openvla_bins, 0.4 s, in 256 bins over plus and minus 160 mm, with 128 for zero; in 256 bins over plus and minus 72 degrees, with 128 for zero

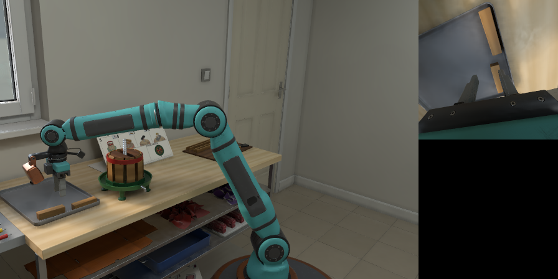R -556 190 1366, -4 96 29, 66 25 -71, 45. Base. Camera 671, 4 -96 -28

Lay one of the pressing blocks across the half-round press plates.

127 145 118 128 125 127 105 128 128 128
